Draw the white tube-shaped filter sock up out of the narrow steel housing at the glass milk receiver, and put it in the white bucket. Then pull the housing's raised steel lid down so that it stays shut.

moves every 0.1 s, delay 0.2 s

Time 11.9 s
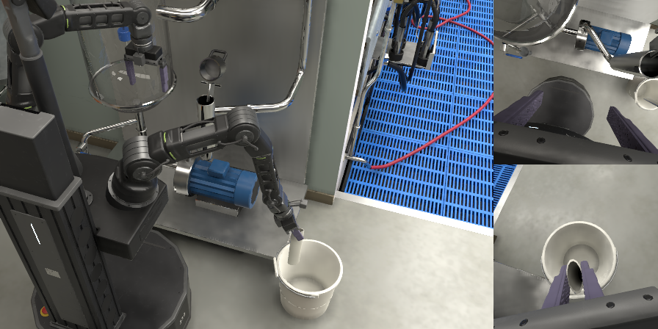C544 R555880547541591507517500401020e501738534 L422761614500600500594500467110e349688572

hold
hold
R500501500
R500512500
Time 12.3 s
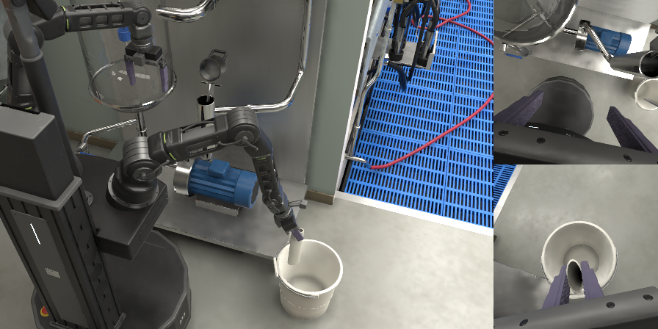C544 R555881547541591507517500401020e501739534 L422762614500600500594500467110e349688572

R499525499
R499539499
R500549500500501499500
R500555501
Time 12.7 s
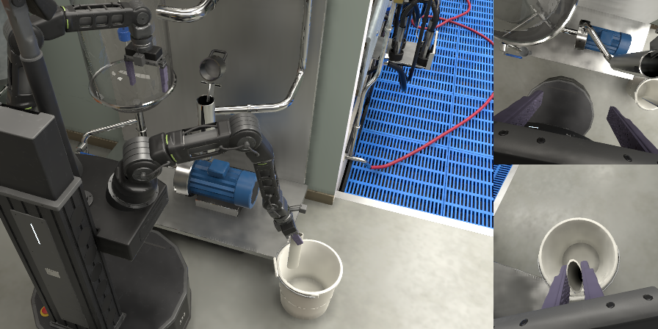C544 R555892547541591507517500401020e503749534 L422762614500600500594500467110e349688572

R499557500
R499557499
R499557499
R499554499
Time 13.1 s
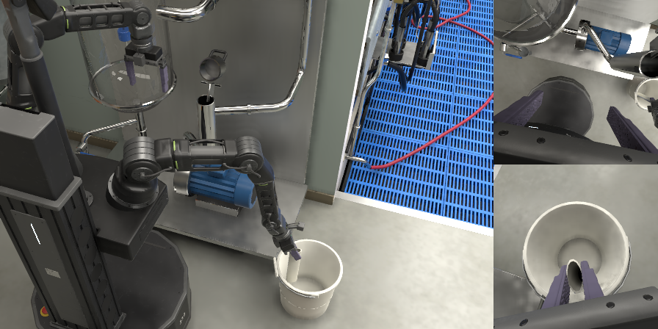C544 R555917547541591506516500401020e504774535 L422762614500600500594500467110e349688572

R499550500501500499500
R500539500
R500528499500500499538
R500521499
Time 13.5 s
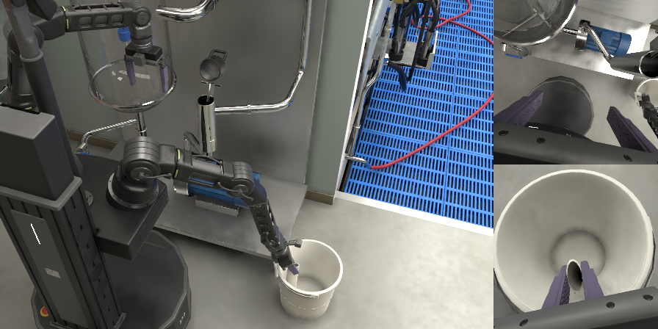C544 R555939547542591507516500401020e496798535 L422762614500600500594500467110e349688572

R500517500
R500509501
R499502500
R500499500
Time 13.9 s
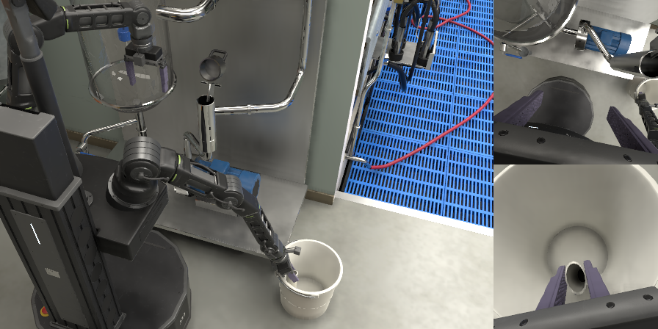C544 R555947547542591507516500401039e489809535 L422762614500600500594500467110e349688572

hold
hold
hold
hold
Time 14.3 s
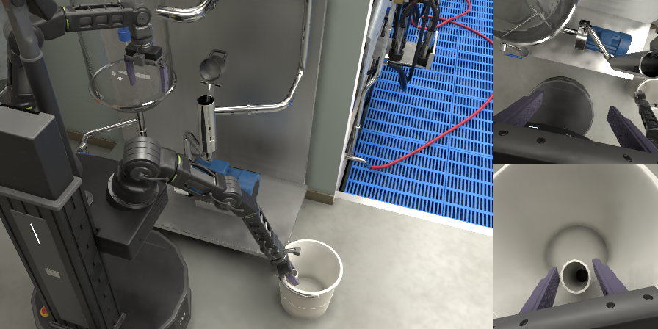C544 R555947547542590507516500401058e488810535 L422762614500600500594500467110e349688572

hold
hold
hold
hold
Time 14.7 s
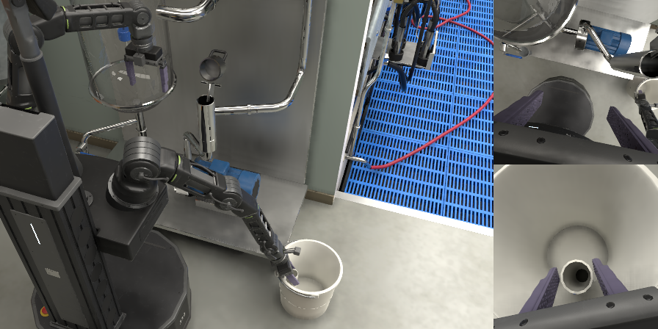C544 R555947547542590507516500401058e488810535 L422762614500600500594500467110e349688572

hold
hold
hold
hold
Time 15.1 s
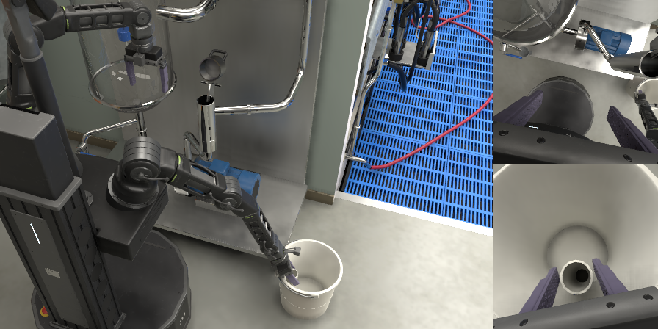C544 R555947547542590507516500401058e488810535 L422762614500600500594500467110e349688572

hold
hold
R500498500
hold
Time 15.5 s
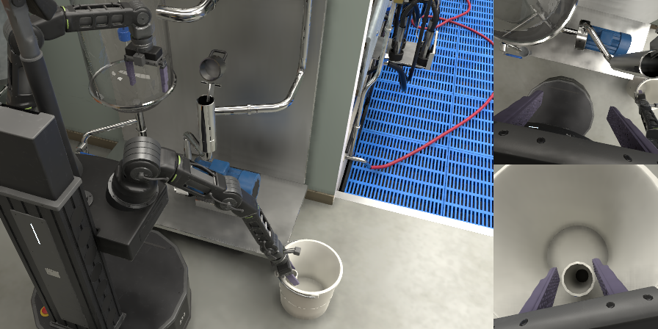C544 R555947547542590507516500401058e488810535 L422762614500600500594500467110e349688572

hold
hold
hold
R500499499
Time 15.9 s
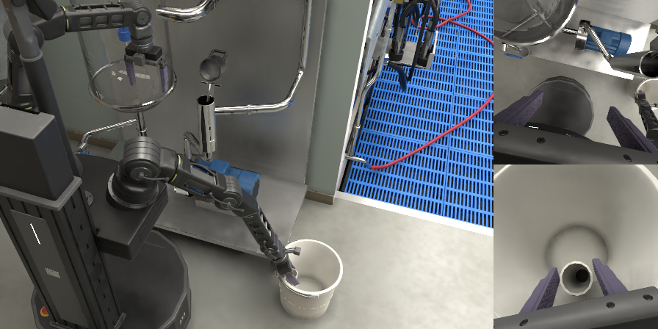C544 R555946547542590507516500401058e489809535 L422762614500600500594500467110e349688572

hold
R500499500
hold
R500496500 L500497501501500499474
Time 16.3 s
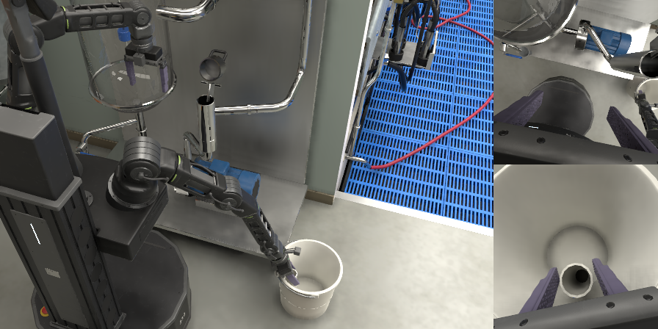C544 R555947547542590507516500401058e488810535 L422762614500600500594500467110e349688572

R500486499 L506491506502500496500
R500474500 L514483513505500493500
R499464500 L523474521508500490500
R499458500 L530468526510500488500
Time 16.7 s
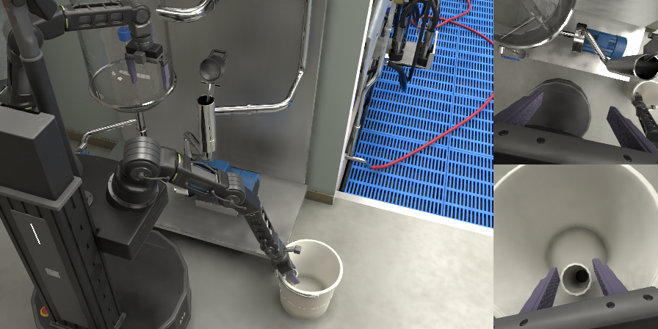C544 R555941547542590507516500401058e494801535 L425758617505600504594496467102e348688572

R500456500 L537465531513500487500
R500456500 L542466534515500486500
R500456499 L546470536516500487500
R500456499 L549477536518499490500
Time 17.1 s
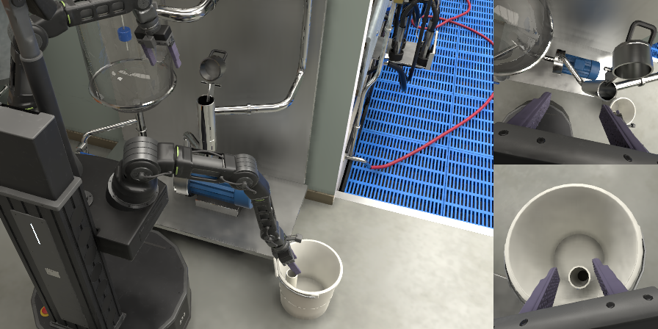C544 R555922547542590507516500401058e503780535 L442744630524595521592485465084e353689573

R500456500 L551489534519499494500
R500458499 L551501531519499497500
R500465499 L545514526517498502500
R500474500 L538521519515498505500
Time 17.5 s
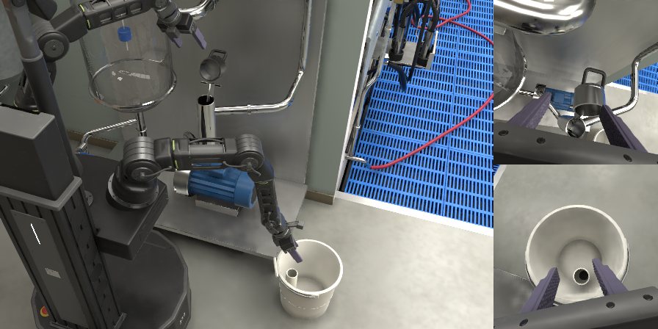C544 R555903547542590507516500401058e505760534 L464738645532584545591486462084e369695573

R500486500 L527521512512498505500
R500495499 L516516506508498504500
L507509502
hold
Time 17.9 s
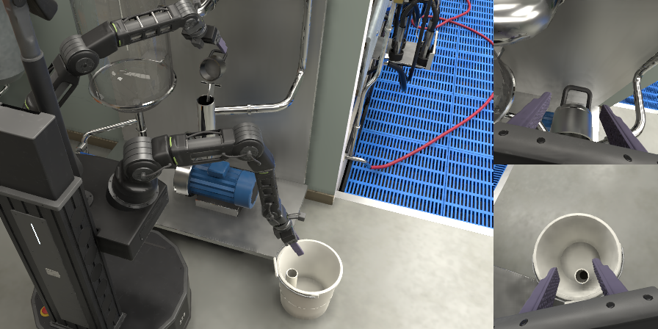C544 R555896547542590507516500401058e504753535 L477747651524577559593499463084e385706573

hold
hold
hold
hold
L498498499
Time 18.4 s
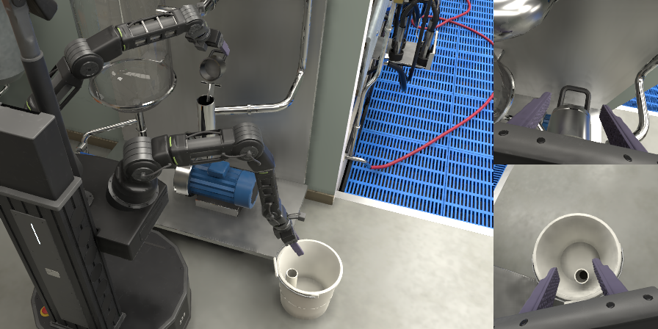C544 R555897547542590507516500401058e504753535 L478748651524576560593500464084e386707573

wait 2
L498500500
L500507504
L503515510500499501500
L504519513
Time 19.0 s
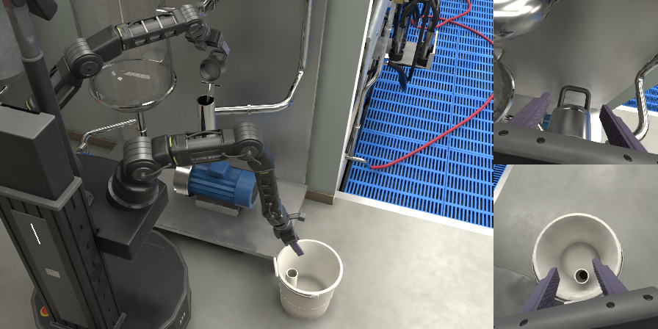C544 R555897547542590507516500401058e504754535 L477748651524576560593500463084e386707573

L504519514500499500460
L503516513500500499460
L503514511500500500460
L501508506500500500460
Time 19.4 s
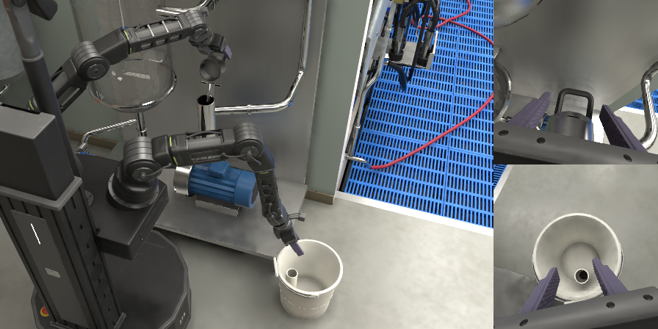C544 R555897547542590507516500401058e504754535 L480756657522577560594500465084e390712577

L500502501500500499460
L499499499500500499460
L499499499500500500490
L499499499500500500490
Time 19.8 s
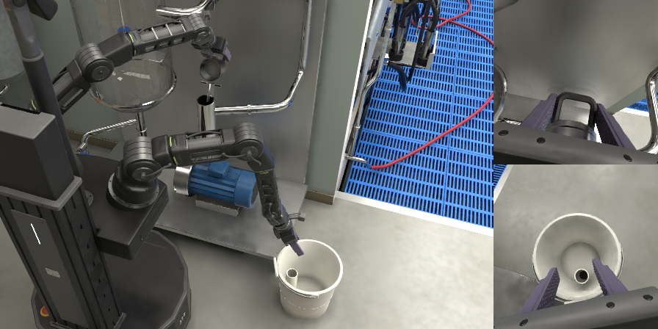C544 R555897547542590507516500401058e504753535 L481760660522577560594500465064e391714578

L499499499500500500490
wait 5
L498496497
L497494494
L495490489
L494488485
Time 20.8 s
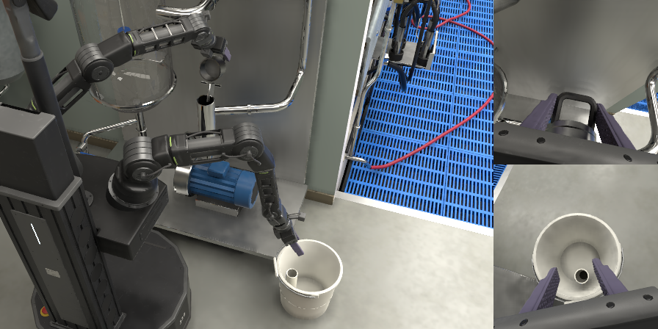C544 R555897547542590507516500401058e504754535 L480759659522576561594501465064e391714577

L492487480
L491487477e488483482
L489489473
L488492471
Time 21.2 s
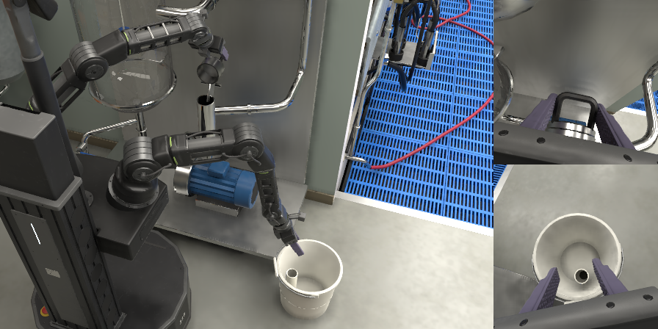C544 R555897547542590507516500401058e504753534 L478754651521577561594501466064e388708571

L488495471
L487498471
L487501471
L487504473500501500500
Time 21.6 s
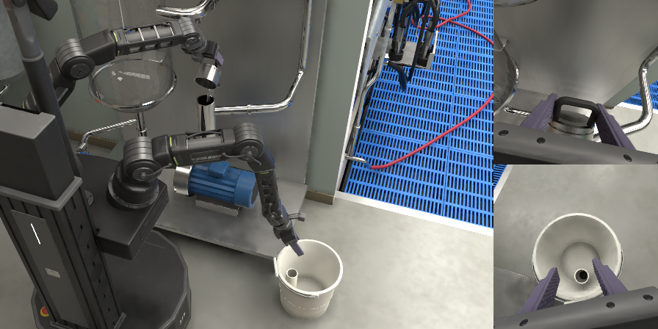C544 R555897547542591507516500401058e504753535 L473753639522577560594500465064e381701562

L488506476
L488508478
L489508481
L490508484
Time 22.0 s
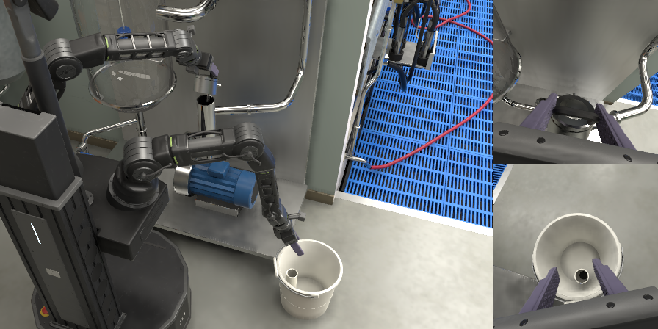C544 R555897547542590507516500401058e504753535 L470759629523576561594499465064e376697555

L491506487
L491508487
L492505490
L492503492
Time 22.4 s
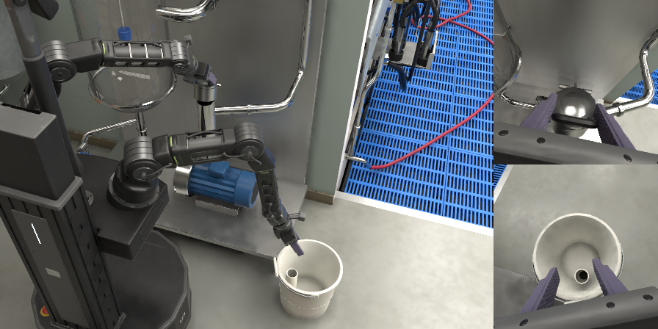C544 R555897547542590507516500401058e504753534 L468763625524575562593500464064e374696551

L493503493
L493501494
L493501494
L493501495
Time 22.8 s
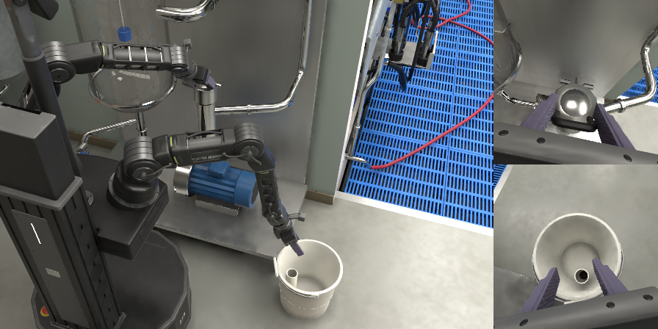C544 R555897547542590507516500401058e504753534 L468765623524575562593500464063e374696550

R499498500 L493501495
hold
L493500495
L493500495
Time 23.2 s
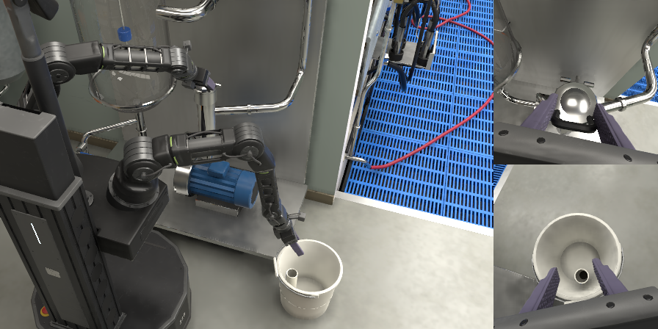C544 R555897547542590507516500401058e504753535 L468765623524575561593500464063e374696550

L493501495
hold
hold
hold
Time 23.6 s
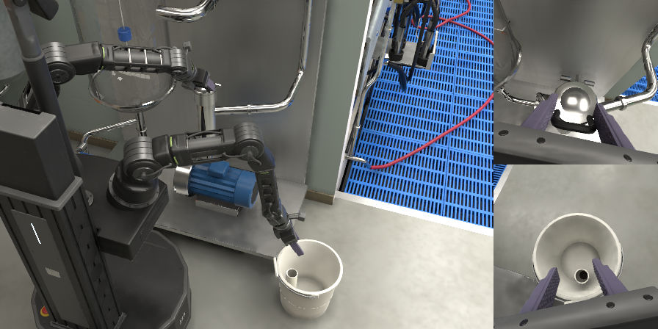C544 R555897547542590507516500401058e504753535 L468766622524575561593500464062e374696550

L498498499500500500500
hold
hold
hold
L499498499
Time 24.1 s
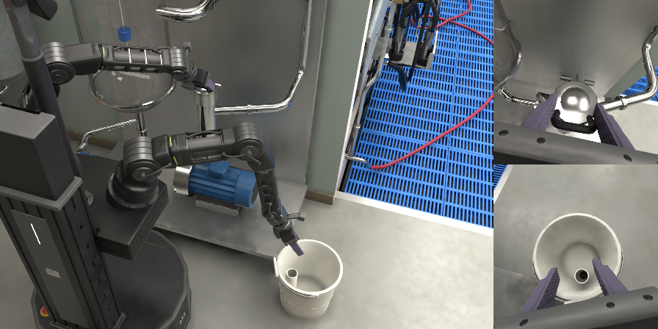C544 R555896547542590507516500401058e504753535 L468766622524575561593500464062e374697550

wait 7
L499499499500500500540
L497499498499500500540
L495499497498499501540
L494499497498499501540
L495499498499500501540
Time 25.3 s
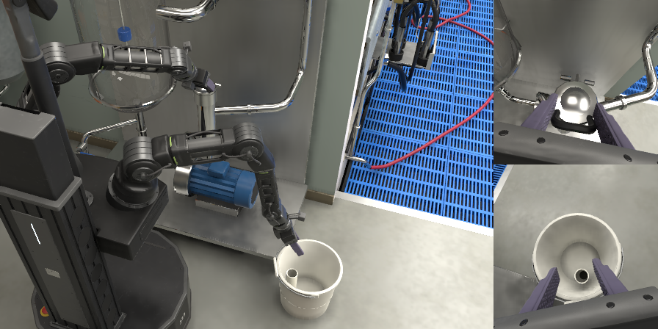C544 R555897547542590507516500401058e504753535 L467766622523576561593500464065e374697550

L498500499500500500536
hold
hold
hold
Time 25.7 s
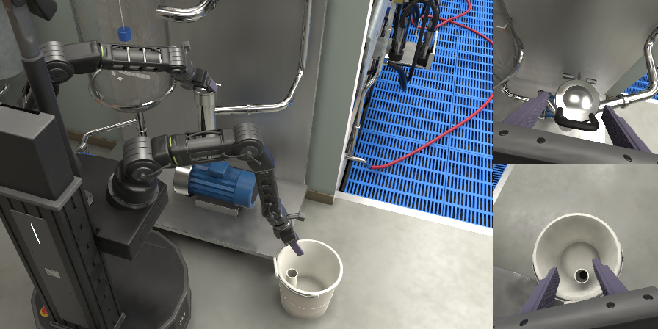C544 R555896547542590507516500401058e504753535 L466766621523577560593500464101e373696550

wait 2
L499499500
L499498500
L497492495
L494484488
L489478480
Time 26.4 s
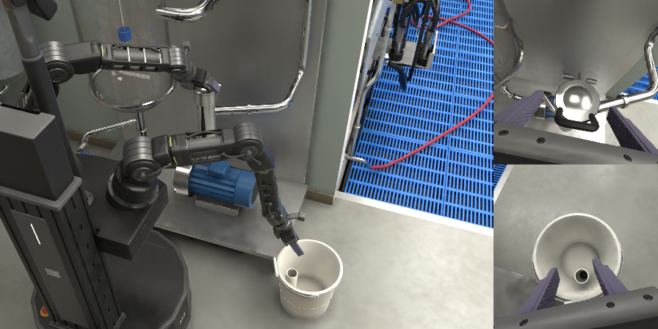C544 R555897547542590507516500401058e504753535 L466766622523577560594500465110e373696550

L484475474
L478478471
L474483471
L477487476
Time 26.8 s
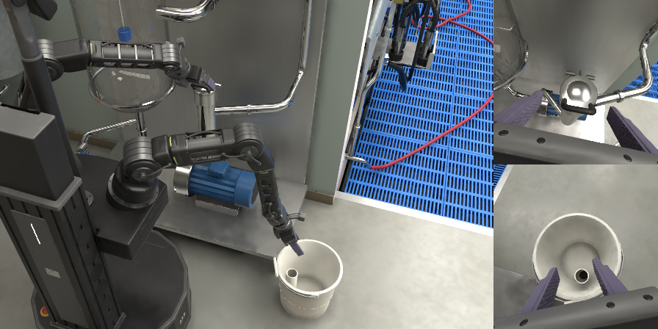C544 R555897547542590507516500401058e504753535 L461756612523576560593500464110e363692546

L483491483
L491495491
hold
hold
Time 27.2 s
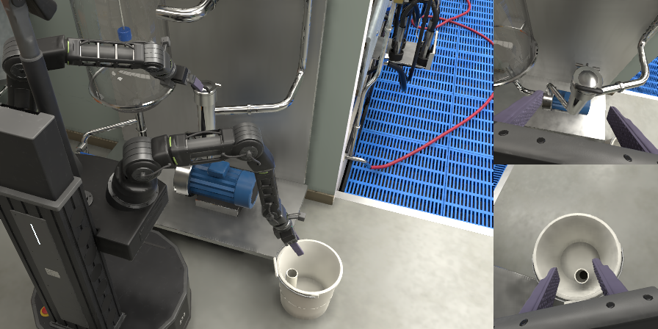C544 R555896547542590507516500401058e504754535 L452752603523576560593500464110e354689545

L499500500
hold
hold
hold
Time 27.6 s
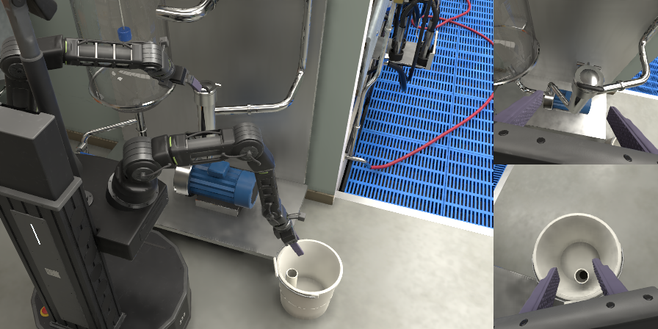C544 R555896547542590507516500401058e504753535 L452752603523577560594500465110e354689545

hold
hold
hold
hold
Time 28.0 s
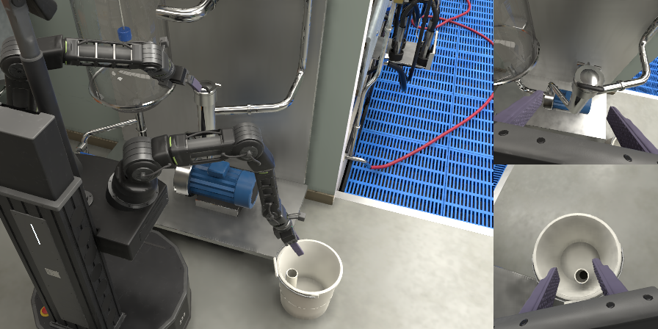C544 R555896547542590507516500401058e504753535 L452752603523577560594500465110e354689545

hold
hold
hold
hold
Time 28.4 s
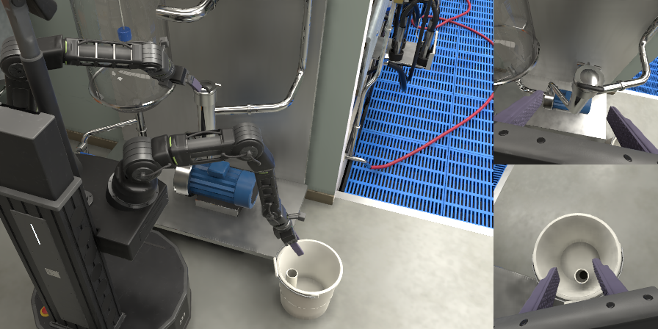C544 R555896547542590507516500401058e504753535 L452752603523577560594500465110e354689545

done
